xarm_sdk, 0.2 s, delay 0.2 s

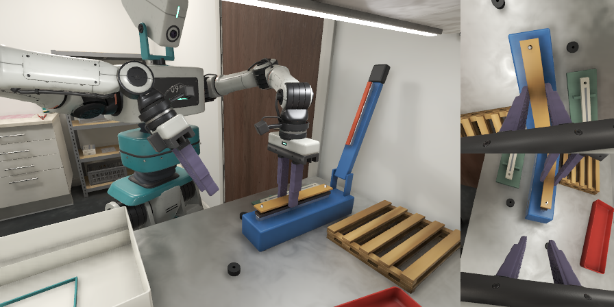R 433 -174 168, 38 31 -87, 88 -40 24, 42. L 550 4 97, 0 0 -100, -91 41 0, 31. Base. Camera 759 -511 398, -58 75 -31, 79 61 -1
right.set_servo_cartesian([433.1, -173.7, 168.0, 164.3, -25.2, 72.7])
right.set_gripper_position(280)
left.set_servo_cartesian([549.7, 4.2, 97.3, -179.9, -0.1, -114.2])
left.set_gripper_position(205)
base.move(0.0, 0.0, 0.0)

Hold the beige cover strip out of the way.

right.set_servo_cartesian([433.0, -173.7, 168.1, 164.3, -25.2, 72.7])
left.set_servo_cartesian([547.7, 5.0, 118.7, -179.8, -0.2, -113.7])
left.set_gripper_position(149)
base.move(-0.1, 0.1, 0.0)
